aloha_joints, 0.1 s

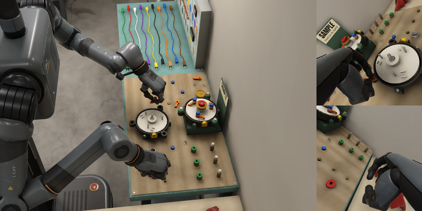R joints -17 32 -6 142 17 -82 24, 429 -280 116, 0 0 -100, 100 1 0, 4, tips 18 32 108, 25 61 109, 6 44 75, -13 40 66. L joints 8 38 -40 130 18 -72 26, 461 83 72, 1 0 -100, -86 51 -1, 0, tips 16 -36 108, 24 -53 110, 6 -45 64, -14 -42 57. Torso joints 725. Base. Camera 367 -922 1148, 7 67 -74, 99 -10 1
[0.132, 0.657, -0.695, 2.262, 0.316, -1.259, 0.456, 0.00, 0.016, -0.036, 0.108, 0.024, -0.053, 0.110, 0.006, -0.045, 0.064, -0.014, -0.042, 0.057, -0.289, 0.564, -0.110, 2.470, 0.297, -1.424, 0.424, 0.04, 0.018, 0.032, 0.108, 0.025, 0.061, 0.109, 0.006, 0.044, 0.075, -0.013, 0.040, 0.066, 0.725, 0.000, 0.000, 0.000]

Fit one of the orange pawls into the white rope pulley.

[0.148, 0.672, -0.747, 2.308, 0.372, -1.254, 0.374, 0.00, 0.020, -0.052, 0.099, 0.023, -0.040, 0.099, 0.006, -0.045, 0.065, -0.013, -0.043, 0.058, -0.289, 0.564, -0.110, 2.470, 0.296, -1.424, 0.424, 0.04, 0.018, 0.032, 0.108, 0.025, 0.060, 0.109, 0.006, 0.044, 0.075, -0.013, 0.040, 0.066, 0.725, 0.000, 0.000, 0.000]
